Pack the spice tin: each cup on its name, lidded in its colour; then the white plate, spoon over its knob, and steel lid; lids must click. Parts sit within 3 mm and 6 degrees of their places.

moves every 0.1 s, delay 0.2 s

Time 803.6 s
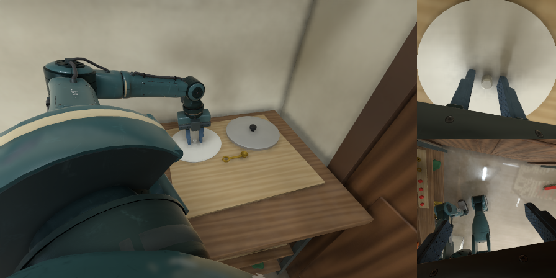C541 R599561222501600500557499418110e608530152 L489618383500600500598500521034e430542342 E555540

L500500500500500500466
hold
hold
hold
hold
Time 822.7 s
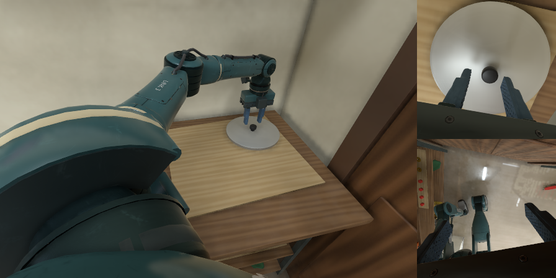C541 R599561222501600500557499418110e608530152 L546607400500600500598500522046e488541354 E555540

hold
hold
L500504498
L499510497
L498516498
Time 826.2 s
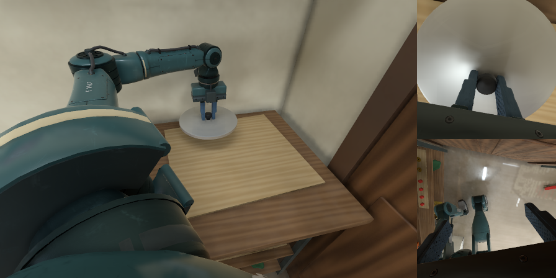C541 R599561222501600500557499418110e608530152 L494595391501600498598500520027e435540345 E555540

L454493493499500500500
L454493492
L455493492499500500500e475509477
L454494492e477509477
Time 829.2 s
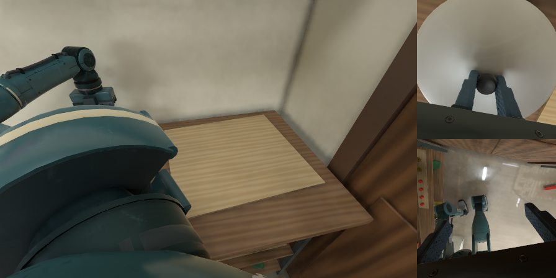C541 R599561222501600500557499418110e608530152 L414596377500600496598501519027e401543306 E555540

L500501496
L500502497501500500500
L500503499
L500503500502500500500
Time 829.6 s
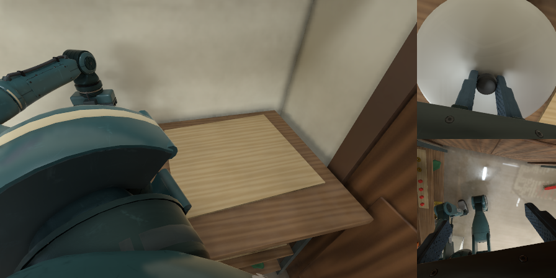C541 R599561222501600500557499418110e608530152 L414597376500600496598501518027e400544304 E555540

L500503500503500500500
L500502500503500500500
L500502500502500501500
hold
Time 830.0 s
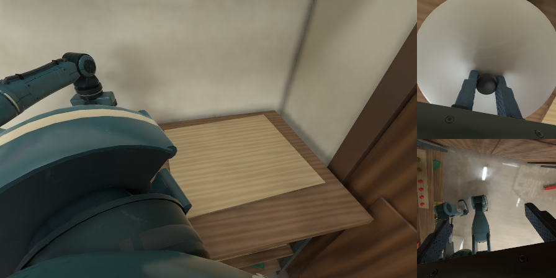C541 R599561222501600500557499418110e608530152 L414598376500600500598500519027e400545303 E555540

hold
L500501500
L500504500e500504499
L500507500e500506498
L500510500
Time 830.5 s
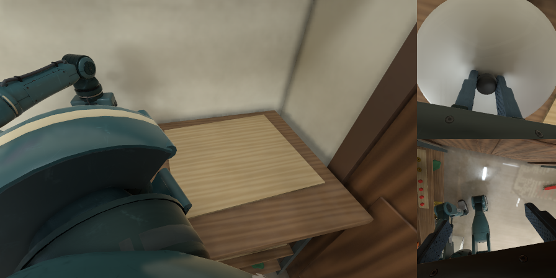C541 R599561222501600500557500418110e608530152 L414598376500600501598500519027e400545302 E555540

L500512500
L500514500
L500515500
hold
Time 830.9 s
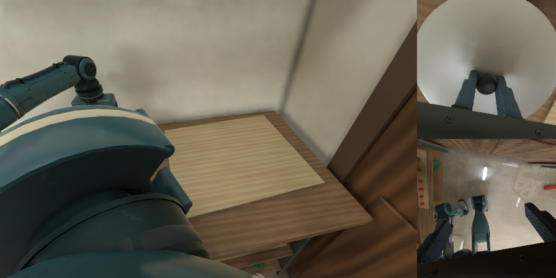C541 R599561222501600500557500418110e608530153 L414599377499600502598500519027e399546303 E555540

L500514500
L500508500
L500501500
L500498500
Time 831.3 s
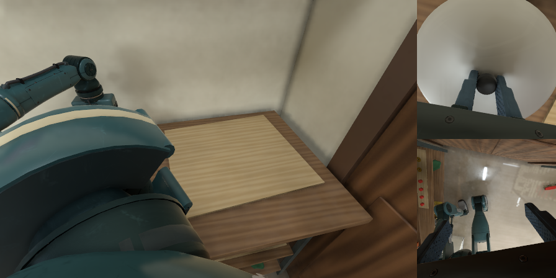C541 R599561222501600500557500418110e608530152 L414599377499600501598500519027e400546303 E555540

L500497500
hold
hold
L500499500500500500500
hold
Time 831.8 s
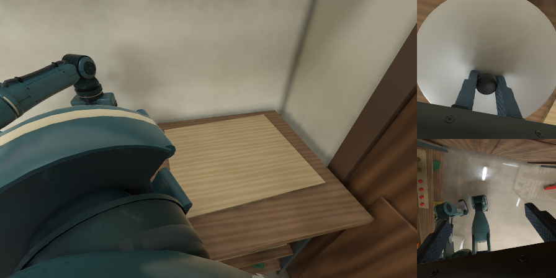C541 R599561222501600500557499418110e608530152 L414599376500600501598500519027e400545302 E555540

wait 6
L500499500500500500533
L500500500
hold
hold
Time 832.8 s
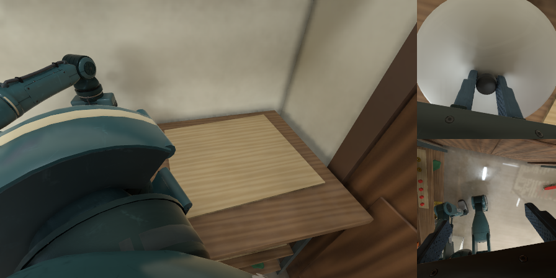C541 R599561222501600500557499418110e608530152 L414599376500600501598500519042e400545302 E555540

hold
hold
hold
L500493500
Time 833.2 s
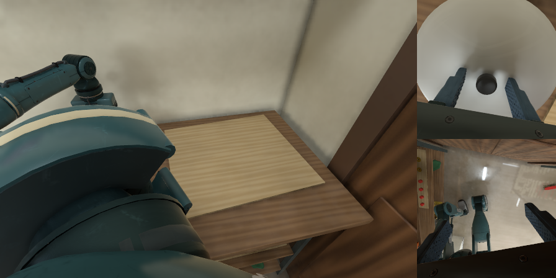C541 R599561222501600500557499418110e608530152 L414599376500600501598500519060e400545302 E555540

L500482500
L502472496
L505467490
L510466480
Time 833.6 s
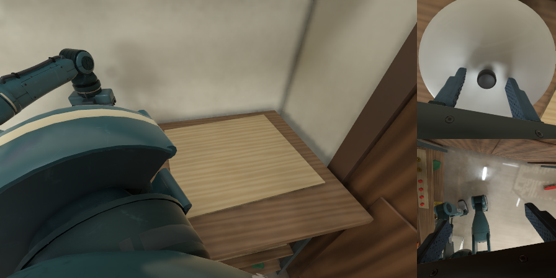C541 R599561222501600500557499418110e608530152 L414592376500600501598500518060e399543302 E555540

L516467469e493489478
L520471462500500500500e494484473
L521475461e494489472
L520482464
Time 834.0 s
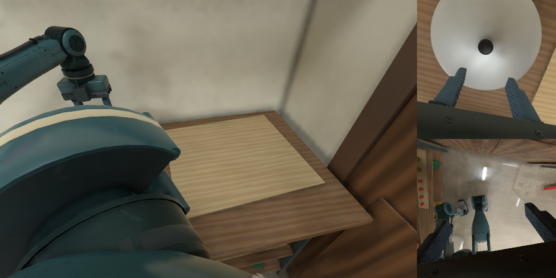C541 R599561222501600500557499418110e608530152 L421577362499600501598501518060e397539294 E555540

L517488468
L514494475
L510500481
L506503489
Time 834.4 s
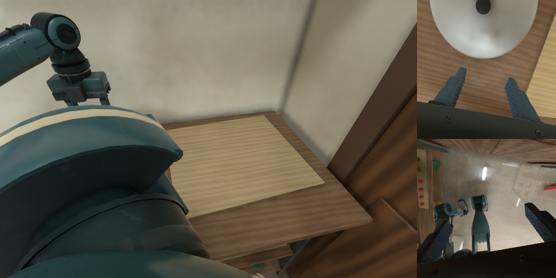C541 R599561222501600500557499418110e608530152 L427573351499600501598501518060e396538285 E555540

L503502495
hold
hold
hold
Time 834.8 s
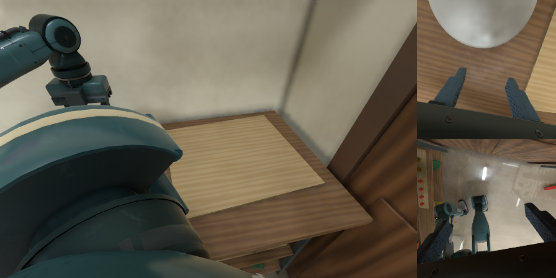C541 R599561222501600500557499418110e608530152 L429574347499600501598501518060e396538283 E555540

hold
hold
hold
hold
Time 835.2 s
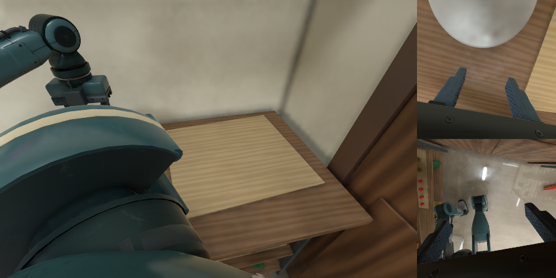C541 R599561222501600500557499418110e608530152 L429574347499600501598500518060e396538283 E555540

hold
hold
hold
hold
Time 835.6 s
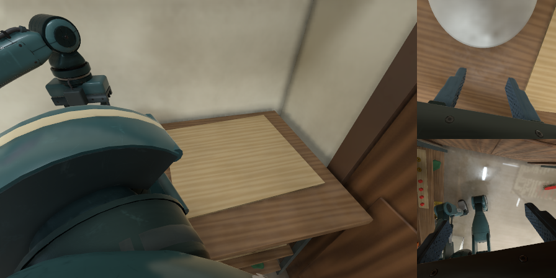C541 R599561222501600500557499418110e608530152 L429574347499600501598500518060e396538283 E555540

done
